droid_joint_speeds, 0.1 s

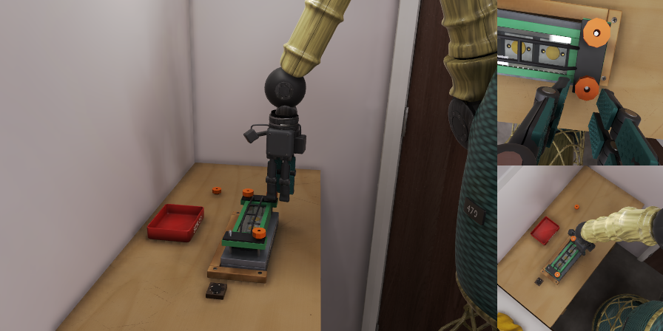R joints 161 -2 -4 136 8 -24 11, 508 -243 983, 1 0 -100, -36 -93 0, 34. Torso joints 608. Camera 631 663 1364, -5 -94 -34, -100 5 1

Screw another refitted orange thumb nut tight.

[0.02, 0.41, 0.11, -0.02, -1.04, -0.03, -1.26, 0.68, 0.000]
